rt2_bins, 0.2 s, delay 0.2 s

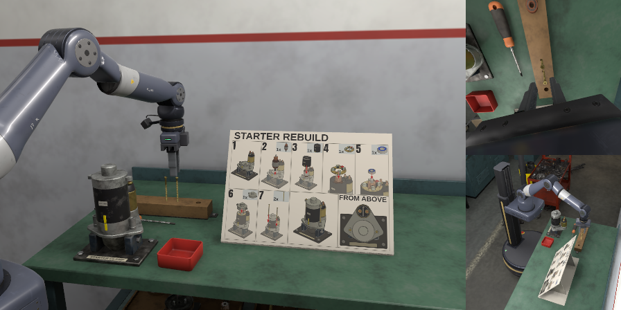R 664 -72 137, -1 -1 -100, 94 33 -1, 28. Camera -300 -674 495, 88 38 -27, 39 -92 -2

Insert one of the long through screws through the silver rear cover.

0 128 128 123 128 128 134 190
